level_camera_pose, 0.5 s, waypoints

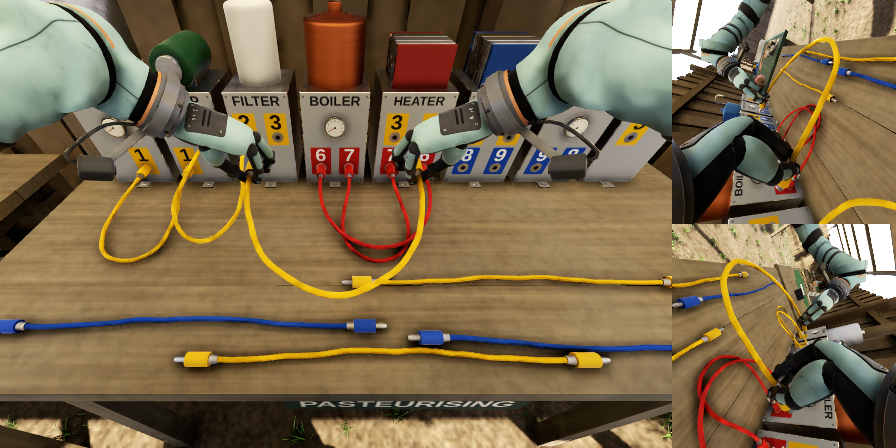R 113 230 329, -6 92 39, -100 -7 3, 6, tips 13 28 104, 22 44 105, 3 50 105. L -118 231 327, 6 92 39, -100 8 -2, 6, tips 13 -29 104, 18 -46 106, 4 -50 106. Base. Head 0 27. Camera 395, 0 71 71, 100 0 0
R528557332494592539400493503006t500500500i500500500m500500500 L470558332506592539400508498006t500500500i500500500m500500500 B500500500 E500500

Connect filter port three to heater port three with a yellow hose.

R528558333494592538400493503000t501519493i495488495m500494498 L471558333506592538400508498000t502481493i499513495m500507497 B540497500
